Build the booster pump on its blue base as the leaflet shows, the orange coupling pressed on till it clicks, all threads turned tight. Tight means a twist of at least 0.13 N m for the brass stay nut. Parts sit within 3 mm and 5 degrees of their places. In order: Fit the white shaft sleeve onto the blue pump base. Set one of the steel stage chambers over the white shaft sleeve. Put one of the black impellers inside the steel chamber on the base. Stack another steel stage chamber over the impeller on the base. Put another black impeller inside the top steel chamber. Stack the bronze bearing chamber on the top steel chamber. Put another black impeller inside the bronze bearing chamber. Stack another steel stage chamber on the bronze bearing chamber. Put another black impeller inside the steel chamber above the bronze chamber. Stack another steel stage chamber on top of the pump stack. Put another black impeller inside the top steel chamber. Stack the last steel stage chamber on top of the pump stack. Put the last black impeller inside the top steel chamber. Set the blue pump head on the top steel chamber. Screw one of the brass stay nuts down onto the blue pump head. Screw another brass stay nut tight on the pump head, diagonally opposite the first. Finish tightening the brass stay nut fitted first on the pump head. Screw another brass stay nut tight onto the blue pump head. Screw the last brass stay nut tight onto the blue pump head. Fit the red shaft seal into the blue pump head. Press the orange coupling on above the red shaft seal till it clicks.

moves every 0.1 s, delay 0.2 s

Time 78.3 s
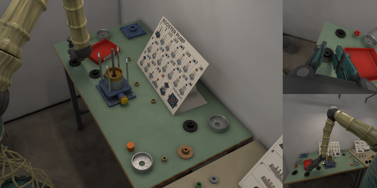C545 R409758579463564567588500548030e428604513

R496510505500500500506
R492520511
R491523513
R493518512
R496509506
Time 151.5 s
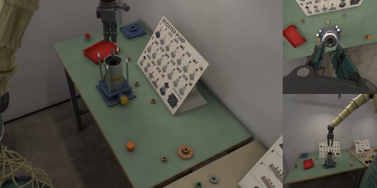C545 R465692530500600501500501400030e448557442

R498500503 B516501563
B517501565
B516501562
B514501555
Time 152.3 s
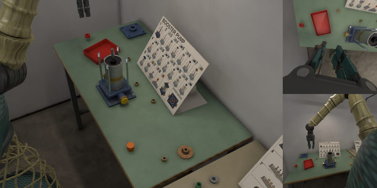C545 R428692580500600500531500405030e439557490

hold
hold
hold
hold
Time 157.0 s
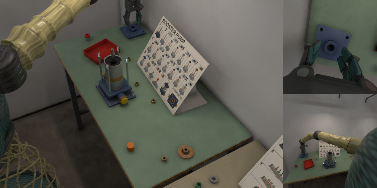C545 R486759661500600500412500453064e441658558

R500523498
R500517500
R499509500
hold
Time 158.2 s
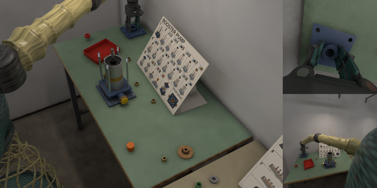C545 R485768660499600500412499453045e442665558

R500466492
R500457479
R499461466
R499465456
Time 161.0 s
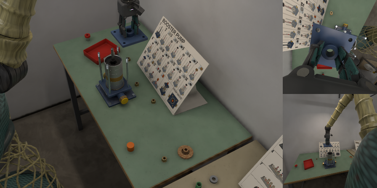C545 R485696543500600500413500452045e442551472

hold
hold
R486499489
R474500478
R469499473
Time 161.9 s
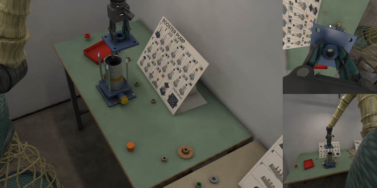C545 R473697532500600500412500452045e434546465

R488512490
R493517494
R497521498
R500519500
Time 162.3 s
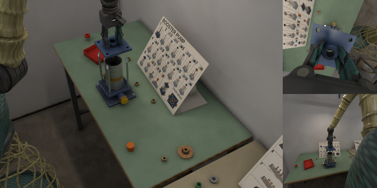C545 R467701527500600500412500452045e433546467

R499515500
R499510500
R498508499
R499510500
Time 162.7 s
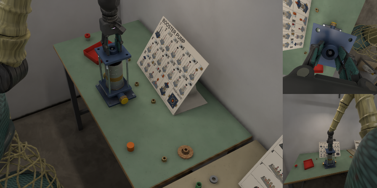C545 R467710527500600500412500452045e437549474

R499514500
R500513499
R500508499
R499502499
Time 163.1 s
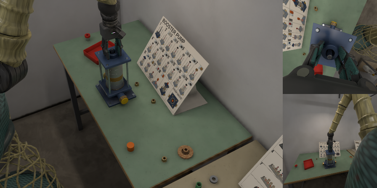C545 R467716527500600500412500452045e439552478

hold
hold
hold
R499500500500500500515
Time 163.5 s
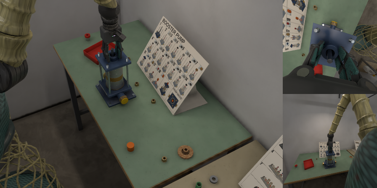C545 R467717527500600500412500452045e440553479

hold
hold
hold
hold
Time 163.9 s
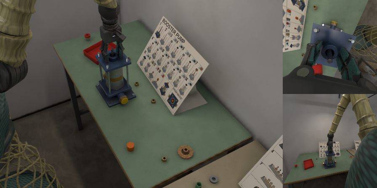C545 R467717527500600500412500452060e440553479

hold
R500485500
R500470500
R499465500
R499468500
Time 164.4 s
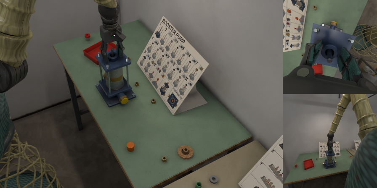C545 R467714527500600500412500452060e437550474

R501476507499502500500
R503485514499505500500
R505494523500508500500
R507500530500510500500
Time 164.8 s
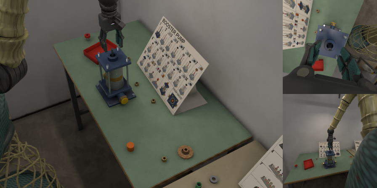C545 R467701529500600499411500454060e432546469

R510503538500513500500
R511507546500517500500
R512516552500520500500
R513527553500523499500
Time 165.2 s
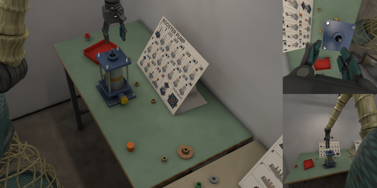C545 R471702546500600499404500474060e432550482

R512540548501524499500
R510549541501523499500e504538559
R509553536501523500500e505542556
R508555534501523499500
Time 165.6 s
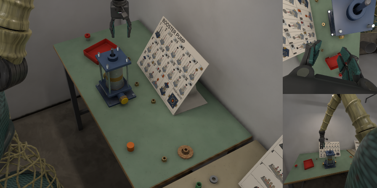C545 R476715564500600499400500503060e433564508

R508555533501522499500
R508554532501521499500
R508549529501520499500
R507544525501518499500
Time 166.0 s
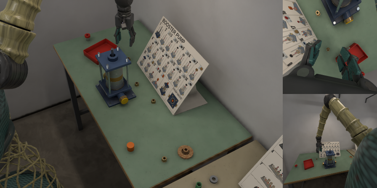C545 R479738579499600499407500536060e435585530

R505536521501515499500
R504529517501512499500
R503520512501509499500
R502514508501506500500
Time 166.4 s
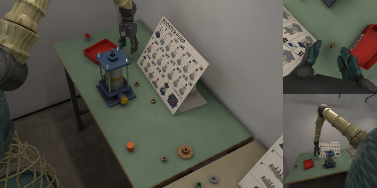C545 R482756590500600499418500558060e435601542

R501507504501503500500
hold
R500499500
hold
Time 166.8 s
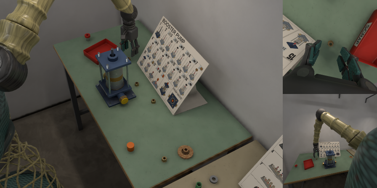C545 R483761593500600499423500564060e436605544

hold
hold
hold
R497512497500500500474
R495524494
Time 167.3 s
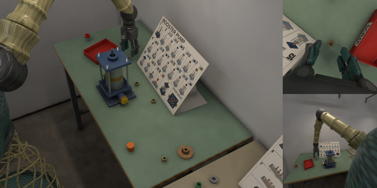C545 R483761593500600500423500564060e436605544

R495526493
R496519496
R497509497
hold
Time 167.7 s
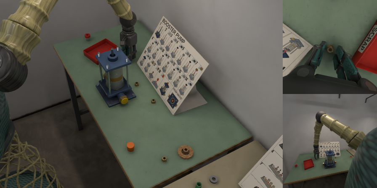C545 R481772591500600500423500564034e438610546

hold
R500500500
hold
hold
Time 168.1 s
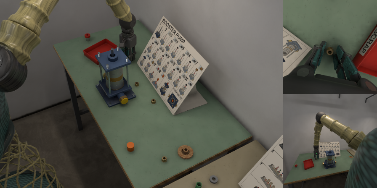C545 R481771591500600500423500564034e438611546

R499499500500500499478
hold
R499500500500500500500
R500500499
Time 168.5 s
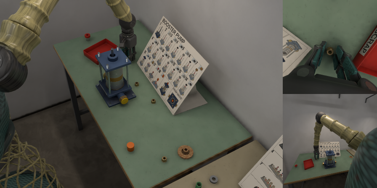C545 R481771591500600500423500564016e438611546

R499491499
R498476499500499500496
R489463493500493500500
R476457483500484500500
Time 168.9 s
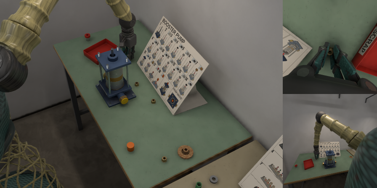C545 R481767590500600500423500563015e437607545

R465457475500476500500
R460459471500472500500
R459461469499470501500
R459461467499469501500
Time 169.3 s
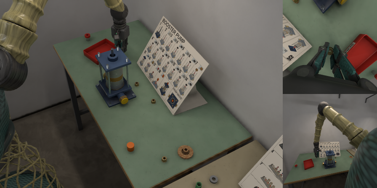C545 R466747579501600501405500531015e432587534

R463460464499469501500e485457463
R466460461499470501500e486458459
R469460458499470501500e491459453
R474460456499470500500e495461448
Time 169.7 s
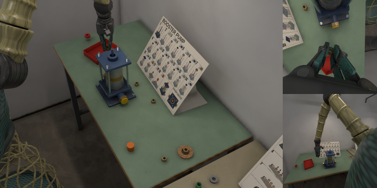C545 R452733566500600501400500492015e426568517

R483463456499471500500e500466446
R492468458499473501500e505473447
R500475463499476501500e510480451
R505481469499480501500e511486458
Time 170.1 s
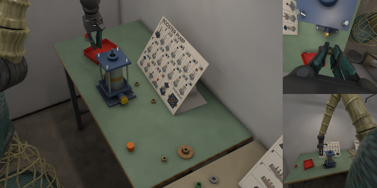C545 R444717547501600501413501451015e425553494

R507487475499485500500e510491468
R506491482499490500500e508494477
R504495490499494500500
R502497496
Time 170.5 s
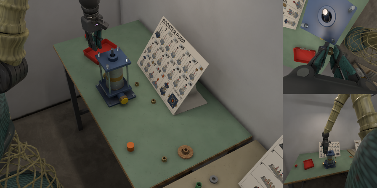C545 R447711536500600500426500432015e430549479

hold
hold
hold
hold
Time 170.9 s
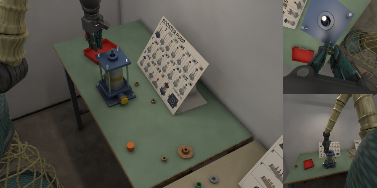C545 R447710535500600500428500431015e430548478

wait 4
R503501497
R506502494
R507502493
R506502494
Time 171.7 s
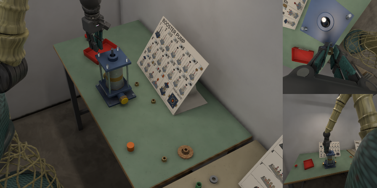C545 R449711533500600500428500431015e431548478

R504504496
R501506499
R500507500
R500507500
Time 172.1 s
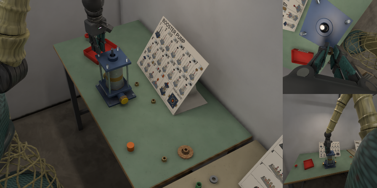C545 R451712532500600500428500431015e433549478

R500508500
R499508500
R500505500
hold
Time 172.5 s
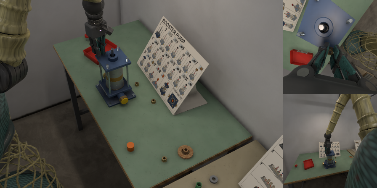C545 R451716532500600500428500431015e434551481

hold
R500500500500523500500
R500500500500546499500
R500500500500555499500
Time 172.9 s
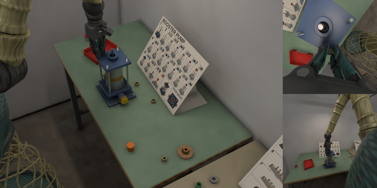C545 R451716532499600500420499440015e432551483

R500500501499556499500
R500500500499556499500
R500500500499556499500
R500500500499555499500
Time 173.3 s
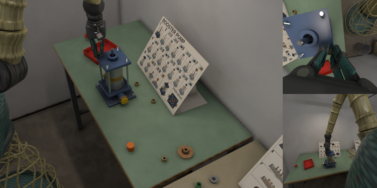C545 R451716532499600500402499518015e420550491

R500500501499555499500
R500500501499555499500e462507527
R500500501499555499500
R500500501499556499500
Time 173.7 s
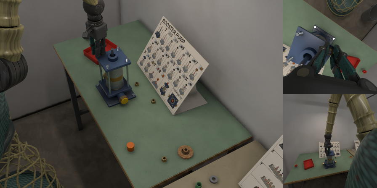C545 R451716532499600500447499585015e407552501

R500500501499556499500
R500500501499555499500
R501500501499555499500e455520533
R501499501499555499500
